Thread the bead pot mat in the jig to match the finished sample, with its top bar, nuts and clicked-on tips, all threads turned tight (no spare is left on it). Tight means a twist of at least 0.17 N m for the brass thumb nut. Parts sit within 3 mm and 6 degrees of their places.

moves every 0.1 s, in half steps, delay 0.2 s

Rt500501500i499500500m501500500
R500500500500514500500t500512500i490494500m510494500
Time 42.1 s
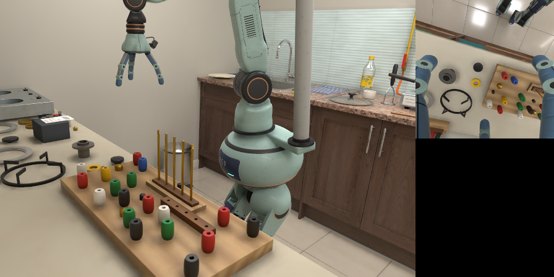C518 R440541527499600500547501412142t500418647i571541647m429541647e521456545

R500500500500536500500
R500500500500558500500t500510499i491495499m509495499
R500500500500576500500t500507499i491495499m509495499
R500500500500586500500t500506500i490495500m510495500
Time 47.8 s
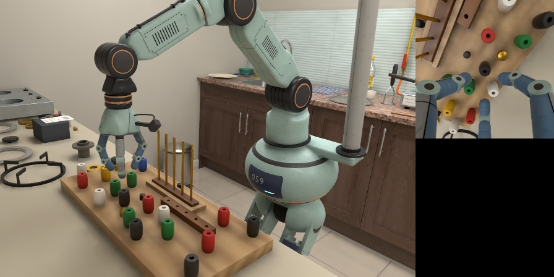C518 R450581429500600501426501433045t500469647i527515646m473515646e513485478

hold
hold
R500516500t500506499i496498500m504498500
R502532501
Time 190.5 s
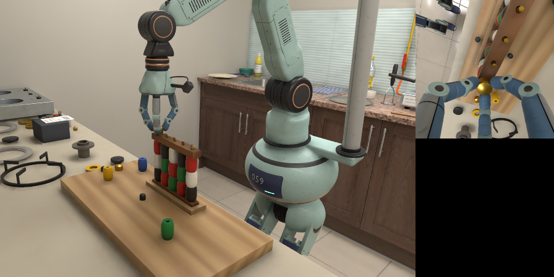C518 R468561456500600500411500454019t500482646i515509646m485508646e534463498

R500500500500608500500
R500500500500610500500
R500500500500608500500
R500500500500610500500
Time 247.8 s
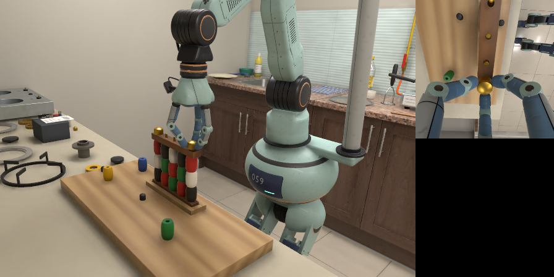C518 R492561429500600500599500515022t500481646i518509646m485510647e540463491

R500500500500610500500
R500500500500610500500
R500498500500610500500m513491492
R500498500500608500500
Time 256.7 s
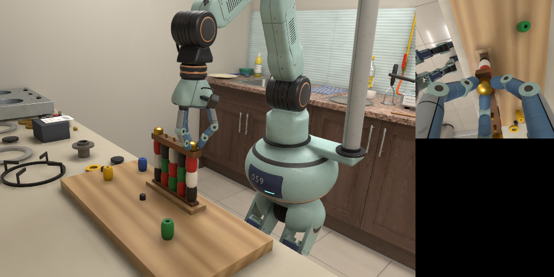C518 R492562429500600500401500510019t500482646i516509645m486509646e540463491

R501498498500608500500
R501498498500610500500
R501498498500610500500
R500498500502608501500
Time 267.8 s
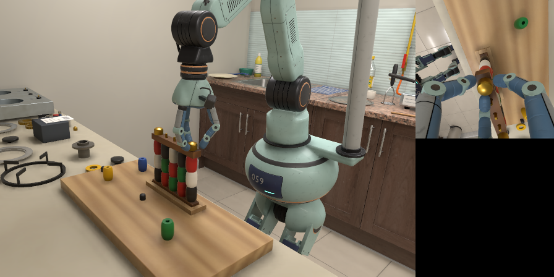C518 R492562429500600500400500499029t500477646i520511646m481511646e540463491

R500500500498396499500
R500500500500394500500
R500500500500396500500
R500500500500396500500
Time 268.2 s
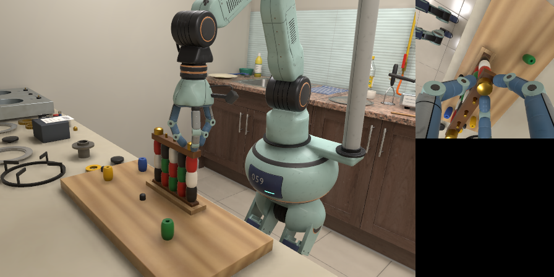C518 R492562429500600500431500428030t500477646i520511646m480511646e540463491

R500500500500394500500
R500500500500396500500
R500500500498396499500
R500500500498396499500
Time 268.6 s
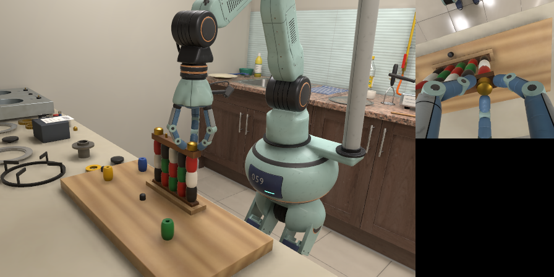C518 R492562429500600500503500400030t500477646i520511646m480511646e540463491

R500500500499402502500
R500500500499438502500
R500500500500478500500
hold
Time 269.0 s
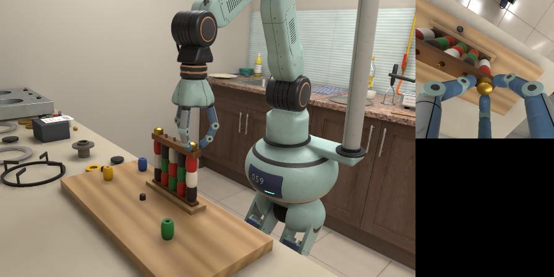C518 R492562429500600500569500428030t500477646i520511646m480511646e540463491

hold
Rt500504500i496498500m503498500
R502500501500502500500
Rt500504500i496498500m503498500
R500500500500502500500i496498500m504498500
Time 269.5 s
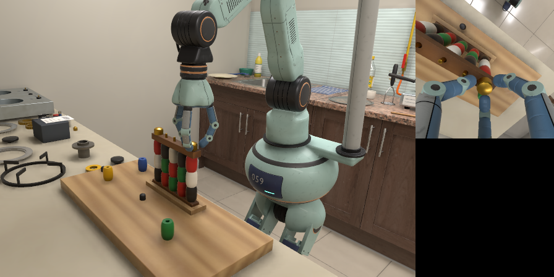C518 R492562429500600500572500431029t500478646i520511646m481511646e540463491

R500500500500504500500t500499500i496498500m499500500
R500500500500510500500t500504498i495498498m504498498
R500502500500526500500t500513494i485492491m515491491
R500502500500542500500t500518491i480489487m521488487
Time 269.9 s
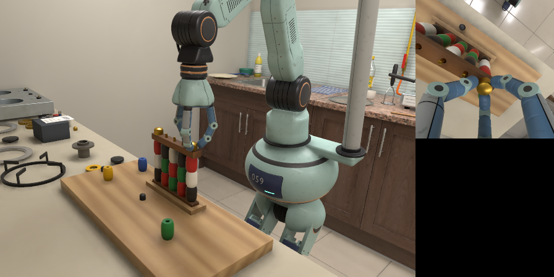C518 R492562429500600500571500429022t500480647i516509647m483510647e540463491

R500500500500550500500t500516492m520488488
R500500500500552500500t500515493i481491489m518487489
R500498500500552500500i480493489m517485489
R500498500500552500500
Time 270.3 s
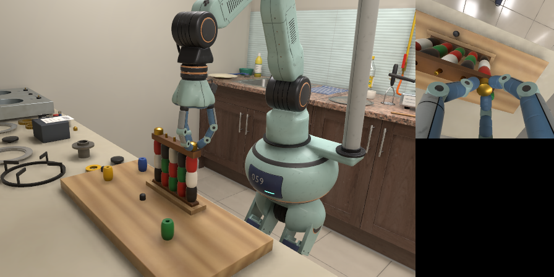C518 R492562429500600500549500413019t500483645i515506646m486511645e540463491

R500498500500550500500i479494488m516484489
R500498500500546500500t500516492i477494487m517483488
R500498500500530500500t500518491i475492485m520481486
Rt500520489i473490483m522480483
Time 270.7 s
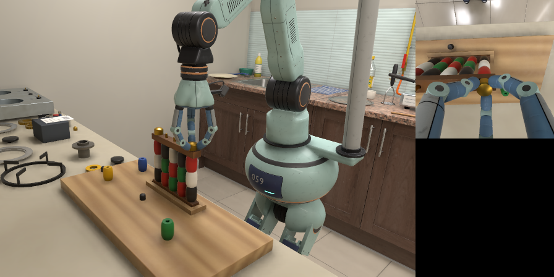C518 R492562429500600500512500401019t500483646i516506646m486511645e540463491

Rt500521488i472490481m524479481
hold
Ri472491482
hold
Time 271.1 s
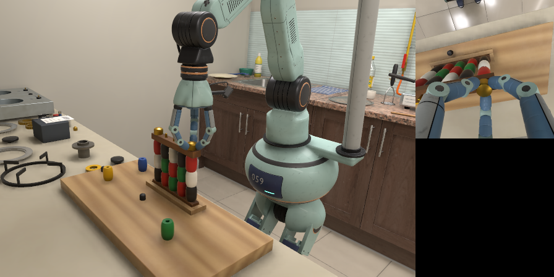C518 R492562429500600500499500400018t500483645i514506645m485510645e540463491

hold
R500496500
hold
Rm524478481
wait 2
R503498500500524500500
R503498500501546498500i473492483m523478481
R502496501501554498500
R500496500500550500500
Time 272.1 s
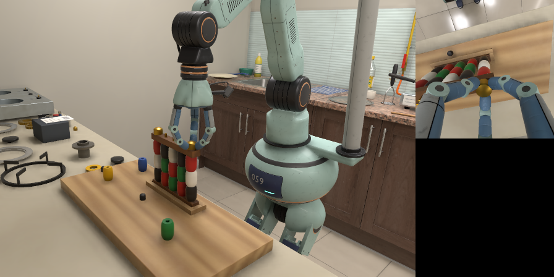C518 R492562429500600500492500400017t500483645i514506645m485510645e541463491

R502498501500530500500
R502498501500510500500
hold
hold
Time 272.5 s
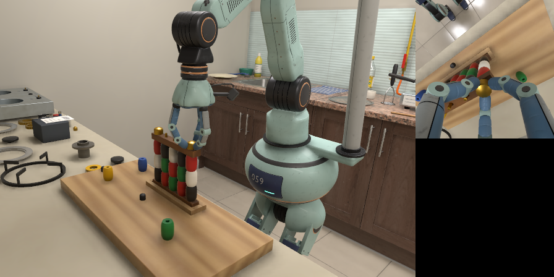C518 R492562429500600500460500408017t500483645i513507645m485510645e541463491

R501498498500522500500
R501498498500546500500
R500498500500554500500
R500498500500550500500
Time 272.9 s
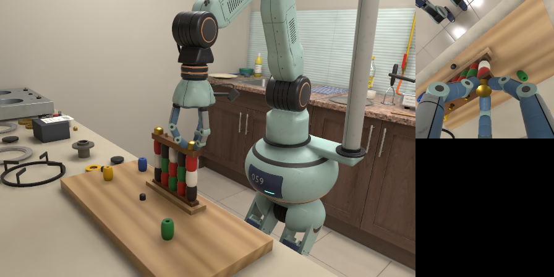C518 R492562429500600500454500411017t500483645i513507645m484510645e541463491

R500498500500532500500i474493484m523477481
hold
hold
R501498498501520498500
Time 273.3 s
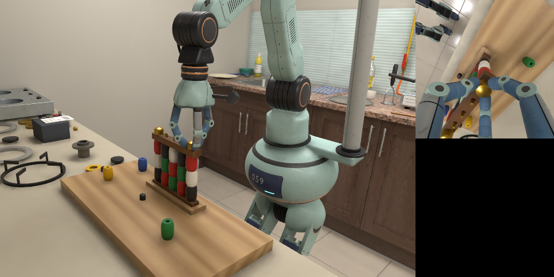C518 R492562429500600500428499431017t500483645i513506645m485510645e541463491

R501498498501540498500
R501498498500546500500
R502498501500544500500i474495485m522476481
R502498501500528500500
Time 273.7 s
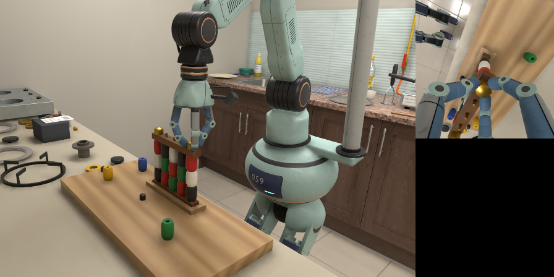C518 R492562429500600500418500442017t500483645i513506645m485510645e540463490

hold
hold
R500498497500522500500
R500498497500546500500
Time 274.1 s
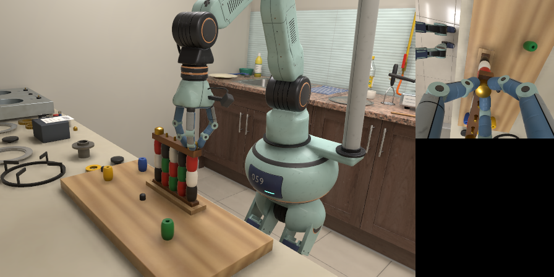C518 R492562429500600500408500460017t500483645i513506645m484510645e540463491

R500498500500554500500i475497486m522475480
R500498500500550500500
R500498500500534500500t500521488i474501486m520472479
hold
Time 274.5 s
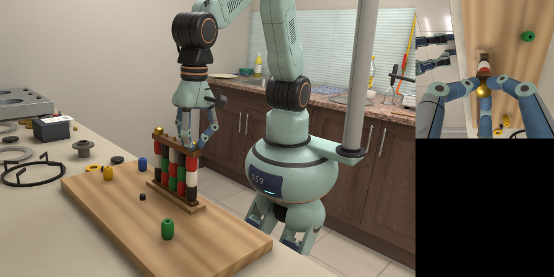C518 R492562429500600500401500485017t500483645i513503645m486512645e540463490

Ri474503487m520470479
R500500500500500500500
hold
Ri474504487m519469479
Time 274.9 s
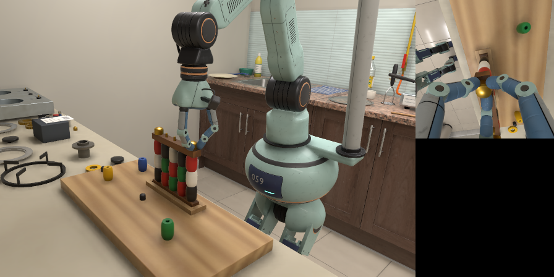C518 R492562429500600500400500499017t500483645i513503644m486512645e540463490

hold
Ri474505488
Rt500515492i481500491m518479485
Rt500505498i495501498m505493497
Rt500499500i501501500m499500500
Rt500497500i502502500m497501500
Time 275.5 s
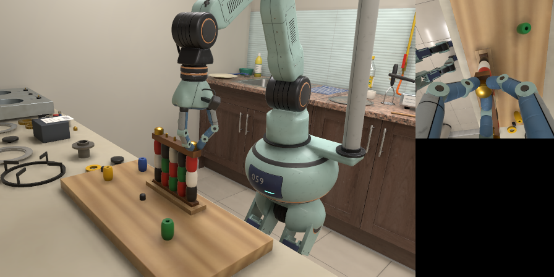C518 R492562429500600500400500498018t500483645i514503645m486512646e540463490

Rt500497500i502502500m496501500
hold
hold
Ri500501500m501500500
R500494500m501500500
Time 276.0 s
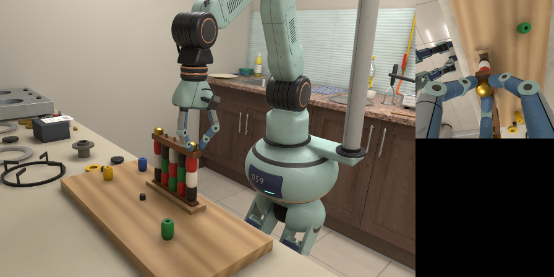C518 R492562429500600500400500499025t500479646i518505645m482514646e540463490

R500468500
R494444501
R471444509t500499500i502503500m498499500
R443462517t500498501i503505501
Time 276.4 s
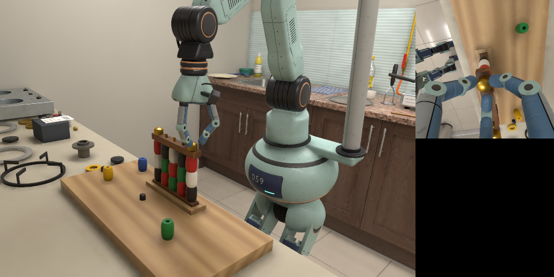C518 R492558429500600500400500499025t500479646i518506645m483514646e541463491

R422494522m497499501
R411520523500498500500t500498501i502504502m498499501
R409534525t500499500i501502501
R415540524
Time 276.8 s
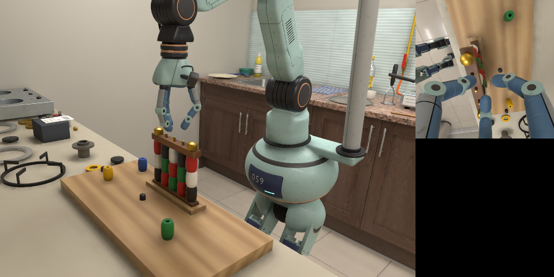C518 R478552432500600500400500499029t500477647i520510646m480513646e538463492

R434562518
R458582513
R481592506
R493596502
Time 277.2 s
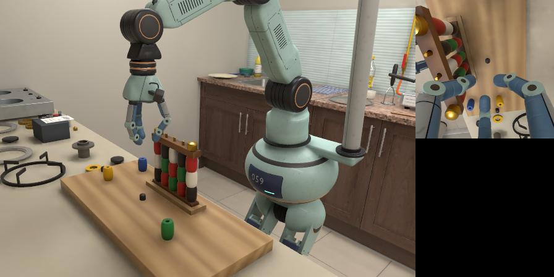C518 R462564437501600500400501498031t500476647i521511647m480512647e526470488

R499600502
R500592500
R502578501
R502556501
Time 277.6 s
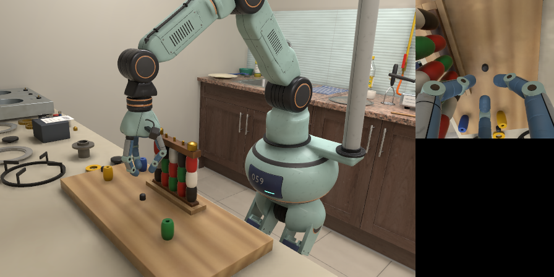C518 R460585437500600500400500498031t500476647i521511647m480512647e519477483

R500528500
hold
hold
R500502500t500501500i499500500m501499500
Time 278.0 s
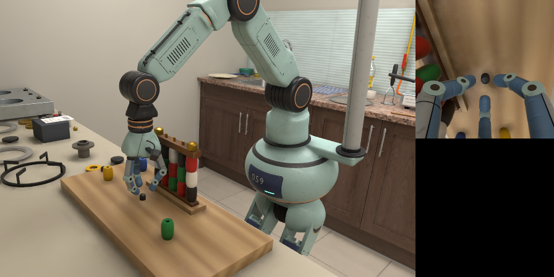C518 R460595437500600500400500498031t500476647i521511647m480512647e515481480

R501514498500498500500t500505500i495498500m504497500
R500526497m504497500
R500526497t500505500i495497500m505497500
R498518499t500505500i495497500m505497500
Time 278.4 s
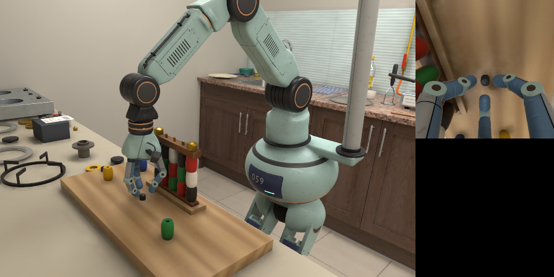C518 R460597437500600500400500497026t500479647i518511647m481511647e515482480

R500510500t500505500i495497500m505497500
Rt500505500i495497500m505497500
Rt500505500i495497500m505497500
Rt500502499i496498498m504498498
